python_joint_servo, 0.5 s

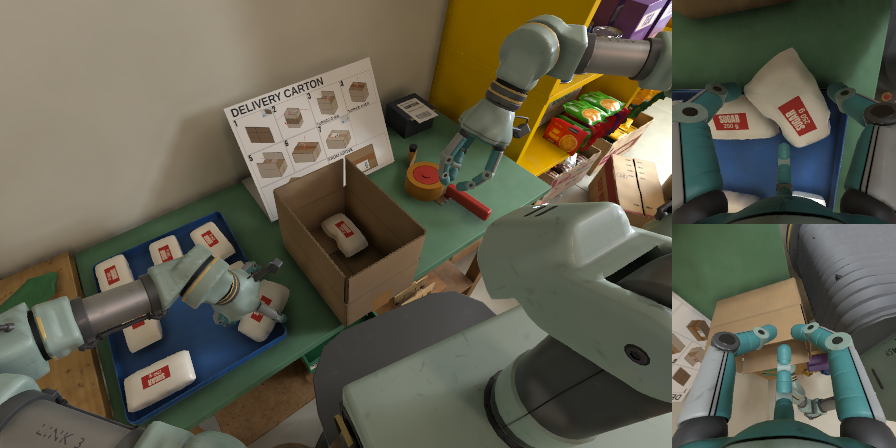R joints 138 57 -124 113 -70 87 53, 390 -222 258, -9 41 -91, -82 49 30, 20, tips 0 -18 146, 16 9 147, -15 9 147. L joints 105 57 -118 133 -121 66 -83, 404 198 51, 19 -26 -95, -81 -59 0, 106, tips 0 61 146, 52 -30 146, -53 -30 147. Torso joints 272. Base. Camera 24 168 733, 58 -23 -78, -39 -92 -2
right.servo_j([2.409, 0.992, -2.169, 1.974, -1.213, 1.527, 0.926])
right.gripper.move(0.020)
right.move_thumb(0.000, -0.018, 0.146)
right.move_index(0.016, 0.009, 0.147)
right.move_middle(-0.015, 0.009, 0.147)
left.servo_j([1.826, 0.990, -2.056, 2.325, -2.114, 1.150, -1.447])
left.gripper.move(0.106)
left.move_thumb(0.000, 0.061, 0.146)
left.move_index(0.052, -0.030, 0.146)
left.move_middle(-0.053, -0.030, 0.147)
torso.move(0.272)
base.move(0.000, 0.000, 0.000)

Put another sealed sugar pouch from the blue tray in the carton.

right.move_index(0.015, 0.009, 0.147)
left.servo_j([1.813, 0.986, -2.057, 2.321, -2.128, 1.142, -1.437])
left.gripper.move(0.084)
left.move_thumb(0.000, 0.046, 0.146)
left.move_index(0.041, -0.024, 0.146)
left.move_middle(-0.043, -0.024, 0.147)
